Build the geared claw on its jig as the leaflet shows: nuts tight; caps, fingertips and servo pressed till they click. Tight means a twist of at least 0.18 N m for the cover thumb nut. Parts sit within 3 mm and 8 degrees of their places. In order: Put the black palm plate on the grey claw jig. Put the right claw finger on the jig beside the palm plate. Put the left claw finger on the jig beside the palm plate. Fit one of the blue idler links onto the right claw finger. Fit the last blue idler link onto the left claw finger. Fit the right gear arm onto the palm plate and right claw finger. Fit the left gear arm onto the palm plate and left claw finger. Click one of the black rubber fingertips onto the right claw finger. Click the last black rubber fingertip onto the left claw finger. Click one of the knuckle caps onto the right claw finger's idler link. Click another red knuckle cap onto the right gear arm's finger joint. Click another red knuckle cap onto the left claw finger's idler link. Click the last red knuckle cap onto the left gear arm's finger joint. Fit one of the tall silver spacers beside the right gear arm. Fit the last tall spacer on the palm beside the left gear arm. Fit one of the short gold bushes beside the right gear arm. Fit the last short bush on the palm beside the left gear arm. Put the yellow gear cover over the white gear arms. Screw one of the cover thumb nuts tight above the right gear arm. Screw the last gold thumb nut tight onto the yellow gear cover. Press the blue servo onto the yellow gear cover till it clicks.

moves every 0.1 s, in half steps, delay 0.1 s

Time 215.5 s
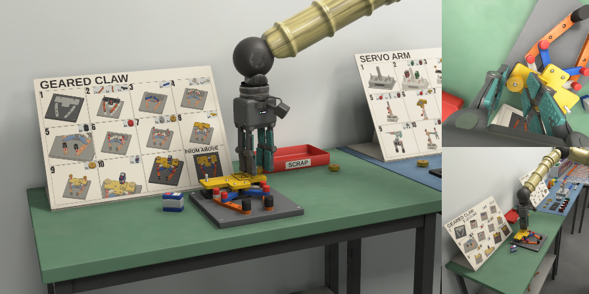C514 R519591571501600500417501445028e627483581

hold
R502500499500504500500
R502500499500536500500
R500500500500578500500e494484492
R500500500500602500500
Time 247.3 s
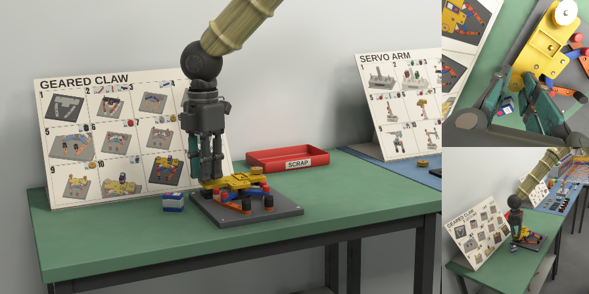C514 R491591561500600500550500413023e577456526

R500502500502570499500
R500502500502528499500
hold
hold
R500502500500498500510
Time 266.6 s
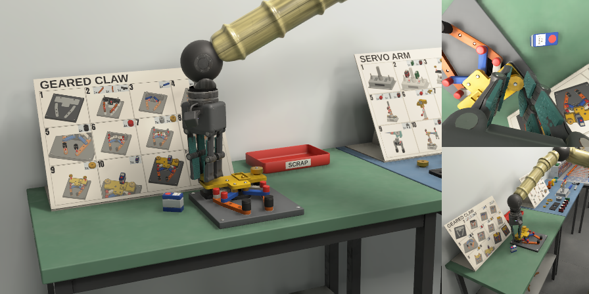C514 R491591561500600500425500566023e599480565

R500500500500606500500e483472475
R499500498500606500500
R500500500500606500500
R499500498499606498500e480470467
R500500500499606498500
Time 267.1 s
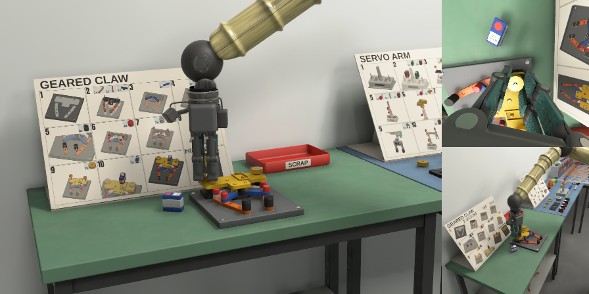C514 R491591561500600500516500599023e594471557

R502500499502604499500e479472466
R502500499502604499500
R500500500500606500500
R499500498500606500500e471474454
R499500498500606500500
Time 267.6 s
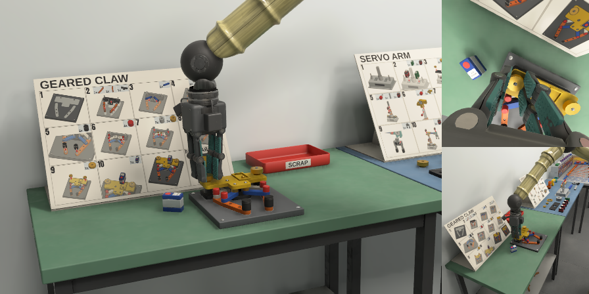C514 R491591561500600500592500540023e588464548

R500500500500604500500e473478453
R500500500502606499500
R500502500502606499500e470482448
R500502500500606500500
R500502500500600500500
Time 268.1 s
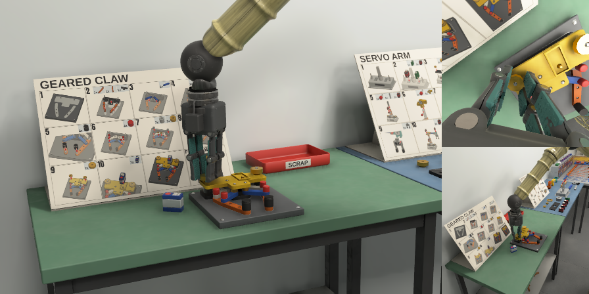C514 R491591561500600500583500444023e581458534

R500500500500460500500e511506519
R500500500502418499500
hold
hold
hold
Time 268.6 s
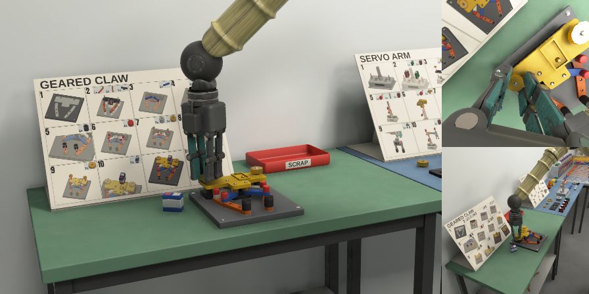C514 R491591561501600500581499441023e580457534

R498500501500510500500
R498500501500524500500
R500500500500528500500
R500500500501528502500
R500500500501518502500
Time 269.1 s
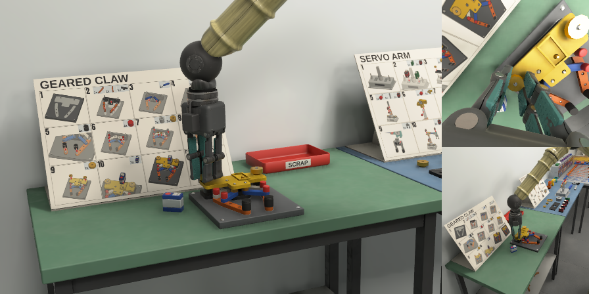C514 R491591561501600500573499431023e579457532

hold
hold
R500500500500508500500
R500500500500514500500
R500500500500518500500
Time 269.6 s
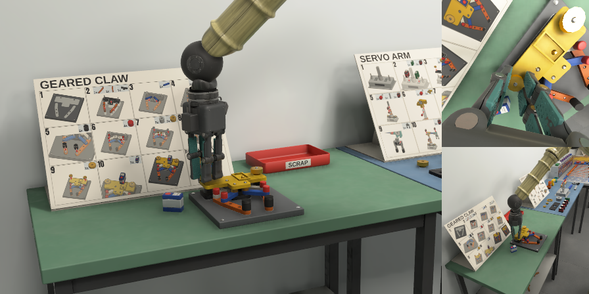C514 R491591561500600500566500425023e579456530

R500500500500518500500e497500495
hold
hold
hold
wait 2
R501502502
